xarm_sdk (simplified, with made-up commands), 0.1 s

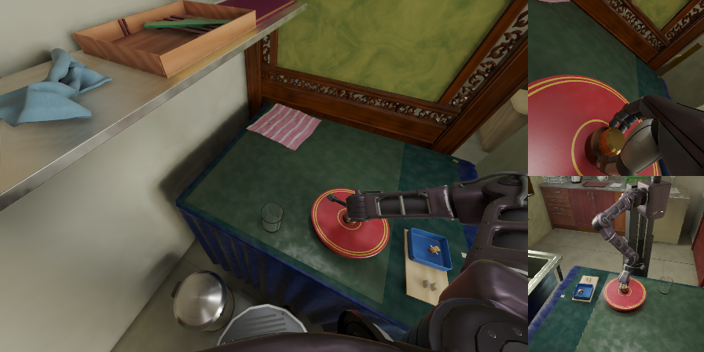R 405 -365 97, -1 1 -100, 58 -81 -1, 37, tips 12 14 105, 20 64 105, 5 64 105, -8 34 51, -18 33 47. Base. Camera 125 -15 724, 62 -9 -78, -15 -99 0
arm.set_servo_cartesian([405.1, -364.8, 96.5, -179.2, 0.5, 35.6])
arm.set_gripper_position(391)
arm.move_thumb(12.0, 14.4, 104.6)
arm.move_index(20.1, 64.2, 105.5)
arm.move_middle(4.6, 63.8, 105.1)
arm.move_ring(-8.1, 34.2, 51.3)
arm.move_little(-18.0, 33.0, 46.7)
base.move(0.0, 0.0, 0.0)

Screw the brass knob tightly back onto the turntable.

arm.set_servo_cartesian([405.3, -366.1, 97.0, -179.6, 0.2, 64.1])
arm.set_gripper_position(393)
arm.move_thumb(11.9, 14.1, 104.6)
arm.move_index(20.6, 64.3, 105.4)
arm.move_middle(5.6, 64.2, 105.1)
arm.move_ring(-8.1, 34.2, 53.3)
arm.move_little(-17.7, 33.0, 46.8)
